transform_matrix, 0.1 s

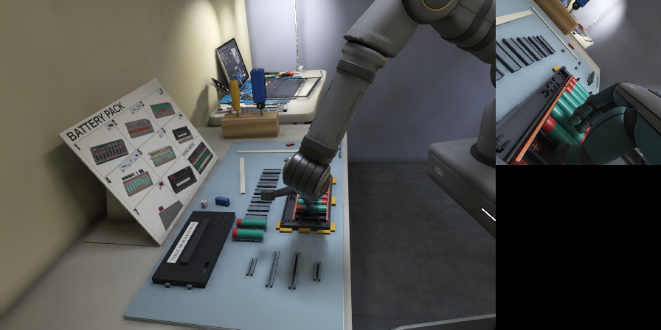R 429 -85 35, -8 -24 -97, -28 -93 25, 24, tips 12 20 105, 18 56 105, 3 58 105. Base. Camera 554 582 481, 0 -89 -45, -99 6 -12
matrix: 0.955 -0.284 -0.081 0.429 -0.295 -0.925 -0.238 -0.085 -0.007 0.251 -0.968 0.035; gripper: 0.024; thumb: 0.012 0.020 0.105; index: 0.018 0.056 0.105; middle: 0.003 0.058 0.105
base: 0.000 0.000 0.000

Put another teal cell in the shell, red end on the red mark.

matrix: 0.955 -0.285 -0.082 0.429 -0.296 -0.925 -0.236 -0.086 -0.009 0.250 -0.968 0.041; gripper: 0.027; thumb: 0.013 0.020 0.104; index: 0.018 0.060 0.106; middle: 0.003 0.060 0.106
